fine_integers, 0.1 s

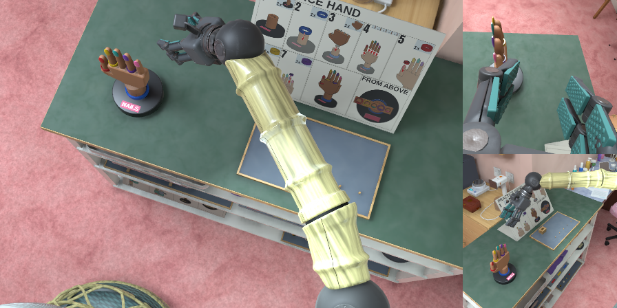R 797 86 298, 11 67 -73, 99 -14 2, 60. Camera 387 -281 1343, 23 14 -96, 51 -86 0
79745,8629,29825,-19283,-16775,-7715,5976

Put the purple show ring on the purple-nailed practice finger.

79996,8429,29858,-19346,-16744,-7756,5977
